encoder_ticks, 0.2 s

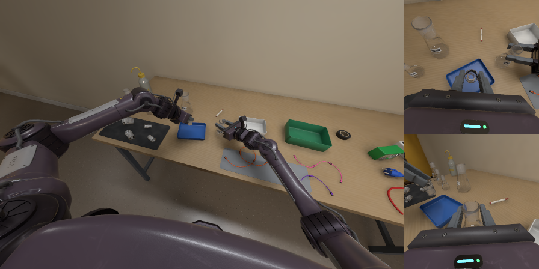R joints 28 18 -36 75 -27 -2 -153, 657 31 82, 62 74 -26, 77 -64 0, 39. L joints 61 58 -66 102 -48 -22 -88, 613 198 131, 60 -27 -75, -41 -91 0, 32. Torso joints 717. Camera 130 18 623, 61 14 -78, 22 -98 0
2371,2248,1642,2901,1738,2023,307,39,2740,2710,1294,3213,1499,1794,1052,32,717

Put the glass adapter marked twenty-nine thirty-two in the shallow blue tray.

2371,2248,1642,2901,1738,2023,306,69,2740,2710,1294,3213,1499,1794,1052,22,717
